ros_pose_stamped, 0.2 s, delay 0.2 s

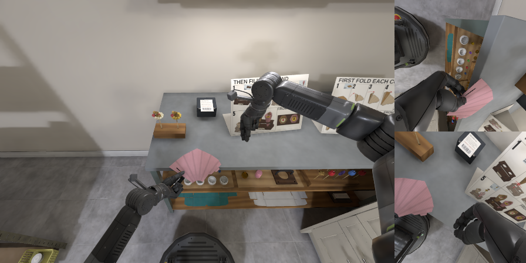R 462 -201 168, -55 -1 -84, 84 0 -55, 0, tips 15 38 125, 24 50 125, 7 51 126, -10 40 66, -21 39 60. L 385 67 1, 71 -70 -4, 0 -5 100, 0, tips 16 -40 125, 24 -54 126, 7 -54 125, -10 -43 56, -22 -42 51. Base. Head 0 47. Camera 71 -1 629, 68 0 -73, 0 -100 0
right_pose: {position: {x: 0.4618, y: -0.2014, z: 0.1684}, orientation: {x: -0.676, y: -0.679, z: 0.203, w: 0.200}}
right_gripper: {position: 0.0000}
right_thumb: {thumb_x: 0.0150, thumb_y: 0.0379, thumb_z: 0.1247}
right_index: {index_x: 0.0240, index_y: 0.0503, index_z: 0.1251}
right_middle: {middle_x: 0.0066, middle_y: 0.0513, middle_z: 0.1257}
right_ring: {ring_x: -0.0102, ring_y: 0.0400, ring_z: 0.0660}
right_little: {little_x: -0.0213, little_y: 0.0389, little_z: 0.0601}
left_pose: {position: {x: 0.3847, y: 0.0673, z: 0.0015}, orientation: {x: 0.670, y: 0.267, z: 0.280, w: 0.634}}
left_gripper: {position: 0.0000}
left_thumb: {thumb_x: 0.0156, thumb_y: -0.0396, thumb_z: 0.1248}
left_index: {index_x: 0.0241, index_y: -0.0540, index_z: 0.1256}
left_middle: {middle_x: 0.0067, middle_y: -0.0537, middle_z: 0.1255}
left_ring: {ring_x: -0.0099, ring_y: -0.0428, ring_z: 0.0561}
left_little: {little_x: -0.0222, little_y: -0.0421, little_z: 0.0513}
base: {forward: 0.0000, left: 0.0000, turn_left: 0.000}
head: {pan: -0.004, tilt: 0.823}

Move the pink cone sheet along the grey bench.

right_pose: {position: {x: 0.4618, y: -0.2016, z: 0.1683}, orientation: {x: -0.677, y: -0.679, z: 0.204, w: 0.200}}
right_thumb: {thumb_x: 0.0176, thumb_y: 0.0617, thumb_z: 0.1154}
right_index: {index_x: 0.0205, index_y: 0.0406, index_z: 0.1211}
right_middle: {middle_x: 0.0051, middle_y: 0.0406, middle_z: 0.1196}
right_ring: {ring_x: -0.0103, ring_y: 0.0405, ring_z: 0.0635}
right_little: {little_x: -0.0209, little_y: 0.0389, little_z: 0.0575}
left_pose: {position: {x: 0.3847, y: 0.0671, z: 0.0017}, orientation: {x: 0.670, y: 0.267, z: 0.280, w: 0.634}}
left_gripper: {position: 0.0122}
left_thumb: {thumb_x: 0.0156, thumb_y: -0.0315, thumb_z: 0.1247}
left_index: {index_x: 0.0236, index_y: -0.0625, index_z: 0.1256}
left_middle: {middle_x: 0.0067, middle_y: -0.0622, middle_z: 0.1255}
left_ring: {ring_x: -0.0099, ring_y: -0.0423, ring_z: 0.0576}
left_little: {little_x: -0.0217, little_y: -0.0411, little_z: 0.0533}
base: {forward: 0.0000, left: 0.0001, turn_left: 0.000}
